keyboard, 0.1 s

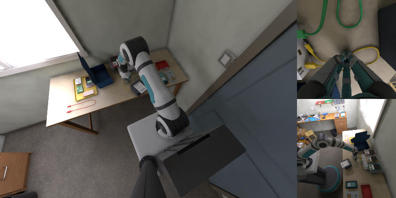R -214 820 638, 0 100 0, -50 0 -87, 2, tips 0 -9 151, 10 -3 152, 6 7 151, -4 6 151, -9 -3 151. Base. Camera 1692, 0 89 46, 100 0 0

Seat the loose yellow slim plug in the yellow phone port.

> z7 index -1 0 0 little 1 0 -1
